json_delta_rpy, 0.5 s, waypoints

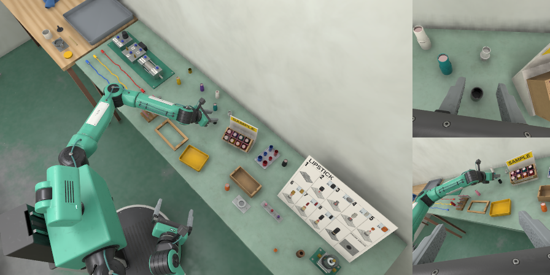R 391 -154 408, 44 79 -43, 70 -60 -39, 110. L 753 308 83, 73 6 -68, 9 -100 0, 48. Base. Camera 443 -468 1490, 14 43 -89, 90 -43 -7

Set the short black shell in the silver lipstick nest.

{"right": {"position": {"x": -0.1, "y": 0.0, "z": 0.0}}, "left": {"position": {"x": 6.1, "y": 2.2, "z": -49.3}}, "base": {"forward": 0.1, "left": -0.2, "turn_left": 0.0}}
